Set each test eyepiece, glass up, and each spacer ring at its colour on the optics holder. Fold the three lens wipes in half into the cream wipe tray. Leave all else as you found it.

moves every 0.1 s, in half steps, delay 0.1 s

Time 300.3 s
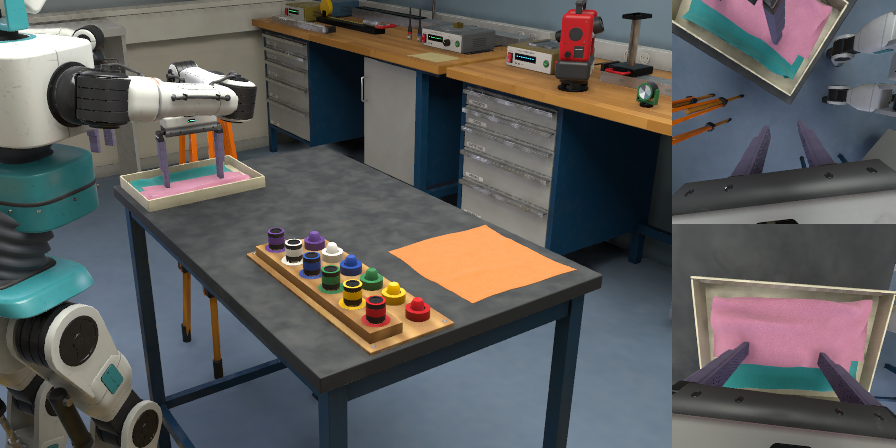C523 R410660709500600499411500455128e447593644 L352640717500600500470500405051e277574717

hold
R502498499 L505502496500504500500
R502492499 L512502492500508500500
R502482499 L521504487500512500500
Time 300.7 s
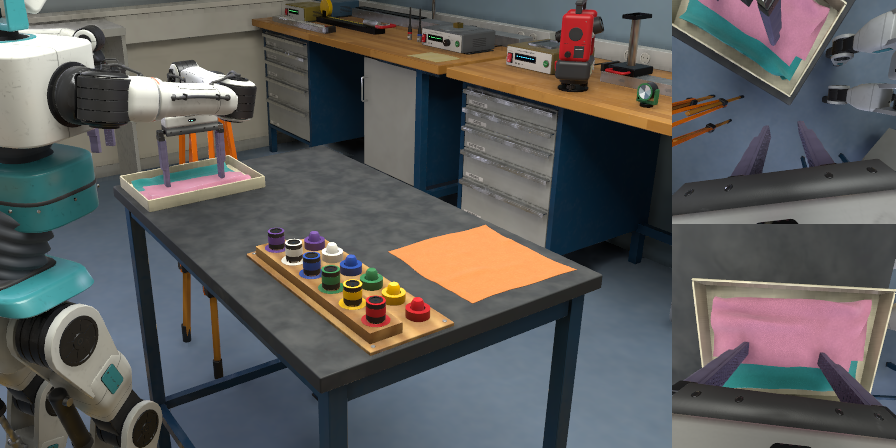C523 R410660709500600499410500456128e447592644 L354640716500600500467500406051e278574717

R501474502 L530504482500516500497
R504468505 L537506478500520500500
R507466508500500500483 L540506475500522500500
R513472515 L540506475500524500487
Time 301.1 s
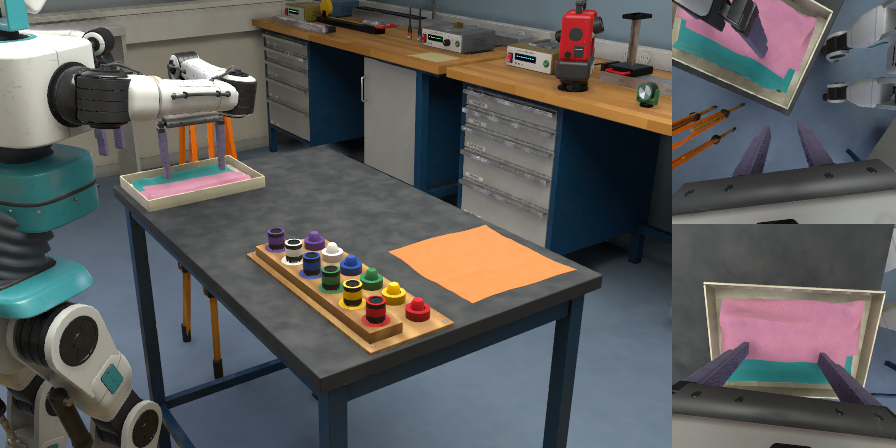C523 R411653710500600499410500456128e447589645 L361641712500600500454500411048e287575718

R522480522500498500460 L542506474500526500478
R526490527500496500466 L542508474499524498500
R526498529500494500460 L542508474499524498489
R526500529502494499471 L542506474500524500500
